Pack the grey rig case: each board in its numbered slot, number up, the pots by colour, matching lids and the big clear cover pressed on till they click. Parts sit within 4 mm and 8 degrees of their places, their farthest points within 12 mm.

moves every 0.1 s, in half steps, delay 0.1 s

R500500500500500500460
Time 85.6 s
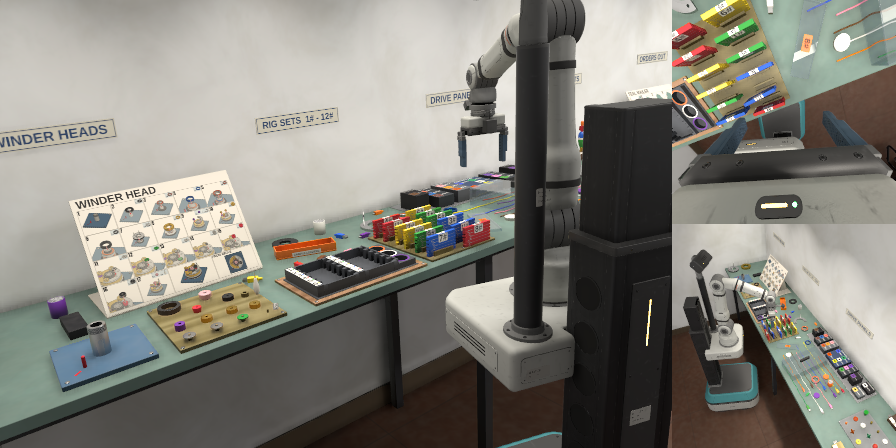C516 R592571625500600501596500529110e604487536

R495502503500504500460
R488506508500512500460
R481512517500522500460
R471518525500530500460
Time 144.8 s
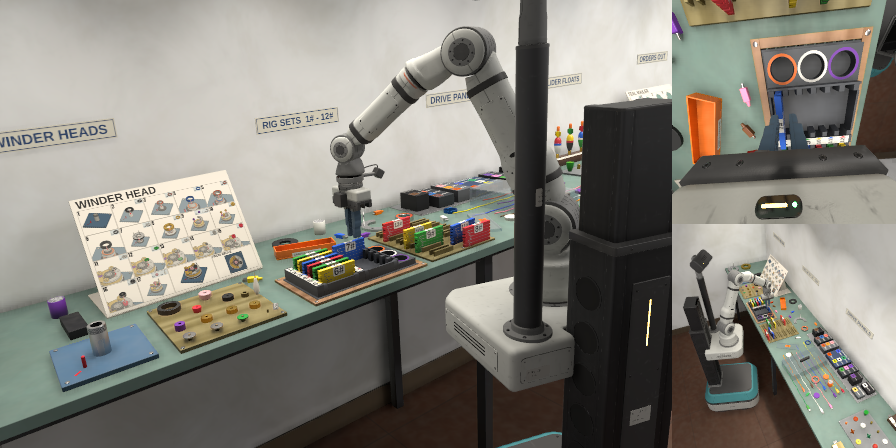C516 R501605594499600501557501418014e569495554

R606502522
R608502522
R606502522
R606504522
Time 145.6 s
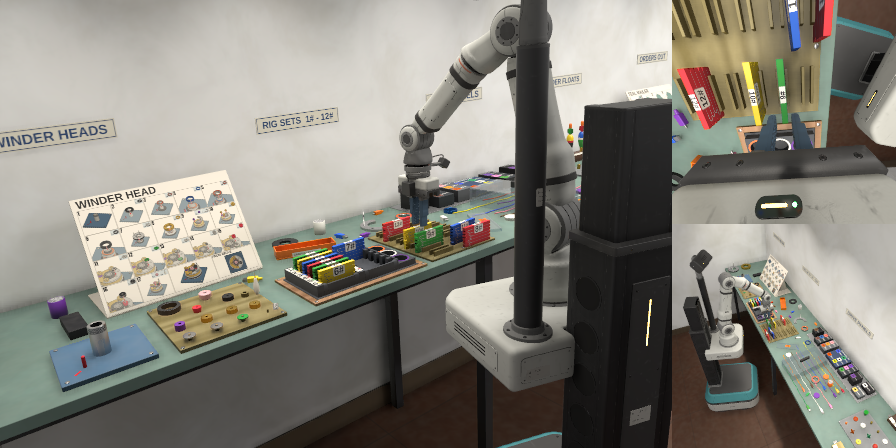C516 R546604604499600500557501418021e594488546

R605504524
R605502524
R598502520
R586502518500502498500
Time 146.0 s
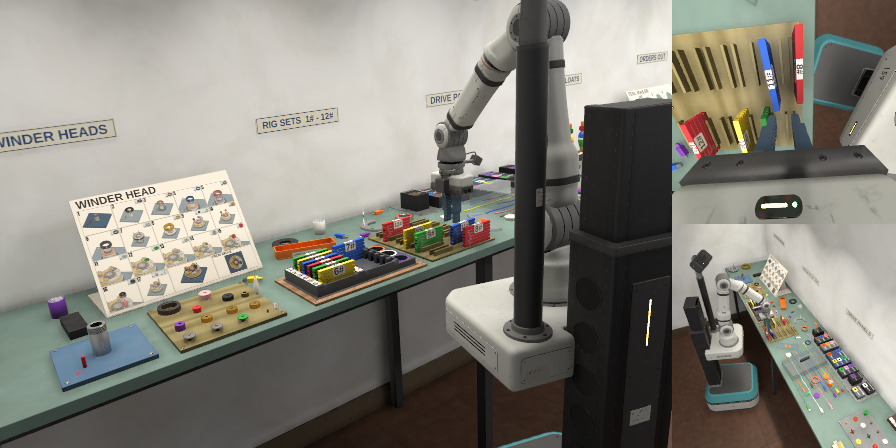C516 R569605609499600501557501418021e600487543

R563502514
R539500511
R517500507
R506500503
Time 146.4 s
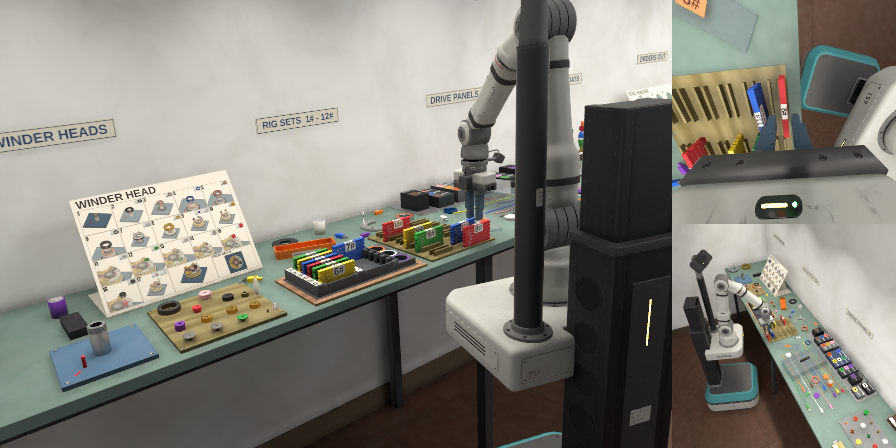C516 R583605611499600501556501417021e602487542

hold
hold
R500510500
R500520500
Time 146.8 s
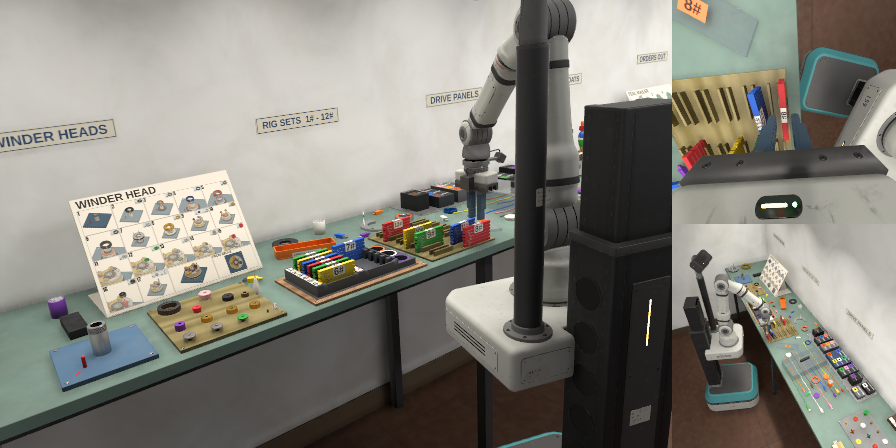C516 R584606612500600501556501417021e602487542

R500532500
R500536500
R500530500
R500520500
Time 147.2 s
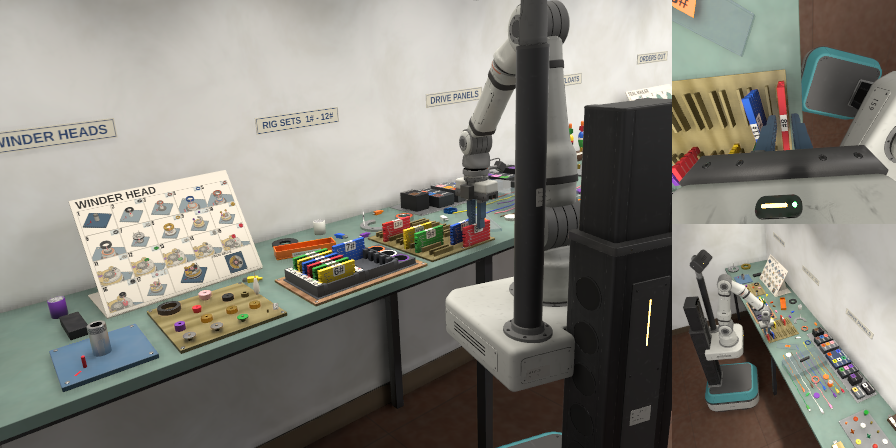C516 R584612612500600501556501417021e601488547

hold
R500502500
R500500500500500500479
hold
hold
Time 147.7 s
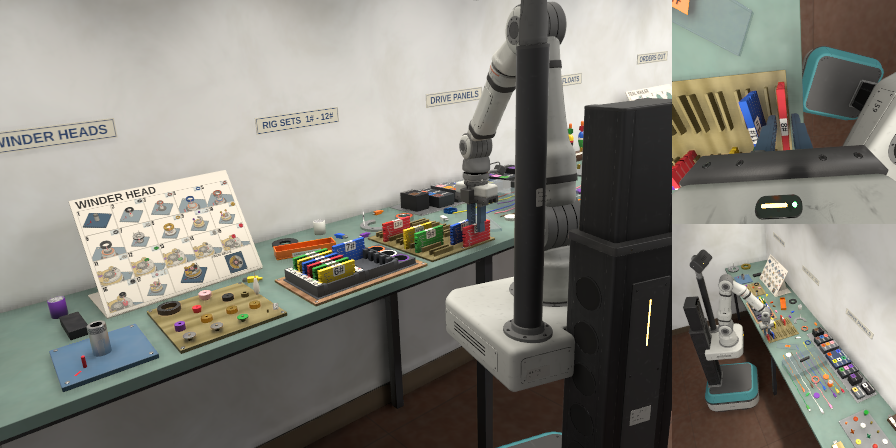C516 R584614612500600501556501417021e600488549

hold
hold
hold
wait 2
R500480500
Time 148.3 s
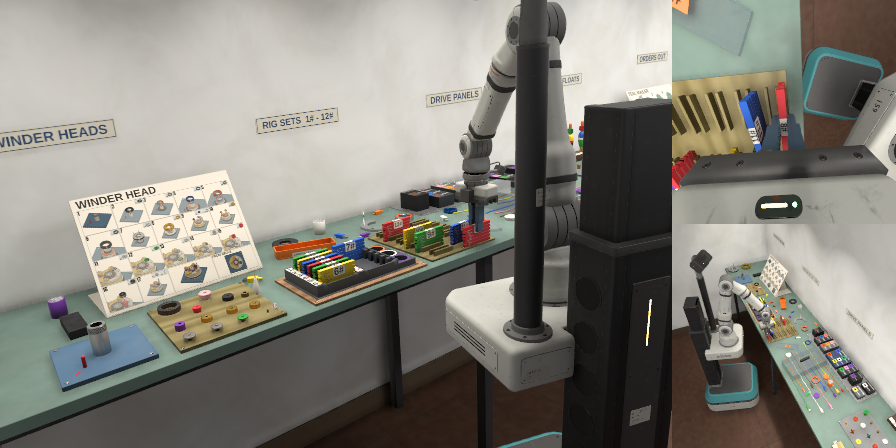C516 R584614612500600501556501417009e600488549

R500456500
R496428499
R485414495
R452432487
